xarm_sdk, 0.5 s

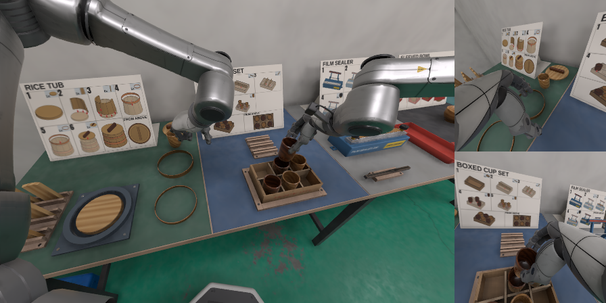R 558 -153 155, 7 36 -93, 98 -18 0, 48, tips 13 16 134, 26 81 136, 7 81 136, -11 47 60. L 546 159 158, 33 -6 -94, -19 -98 0, 75, tips 11 -5 134, 26 -96 136, 7 -97 136, -11 -44 71. Base. Head 6 43. Camera 137 8 497, 72 8 -69, 11 -99 0
right.set_servo_cartesian([557.7, -153.4, 155.1, 179.7, -21.8, 79.8])
right.set_gripper_position(396)
right.move_thumb(12.9, 16.4, 134.2)
right.move_index(25.5, 80.9, 135.6)
right.move_middle(6.9, 80.9, 135.9)
right.move_ring(-10.7, 46.9, 60.2)
left.set_servo_cartesian([546.0, 159.0, 158.4, -179.9, -19.5, -10.9])
left.set_gripper_position(616)
left.move_thumb(11.2, -5.4, 134.0)
left.move_index(25.7, -96.4, 135.6)
left.move_middle(6.7, -97.0, 135.6)
left.move_ring(-10.6, -43.7, 71.1)
base.move(0.0, 0.0, 0.0)
head.move(6.3, 43.5)

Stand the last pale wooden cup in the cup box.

right.set_servo_cartesian([507.9, -221.4, 153.2, 179.9, -20.9, 62.6])
right.set_gripper_position(275)
right.move_thumb(12.9, 31.3, 132.2)
right.move_index(24.6, 73.9, 134.6)
right.move_middle(6.8, 73.7, 134.3)
right.move_ring(-10.6, 46.9, 60.2)
left.set_servo_cartesian([621.9, 251.7, 128.4, -179.8, -20.0, 3.2])
left.set_gripper_position(615)
left.move_thumb(10.8, -5.2, 134.0)
left.move_middle(6.7, -97.2, 135.6)
left.move_ring(-10.6, -43.8, 71.0)
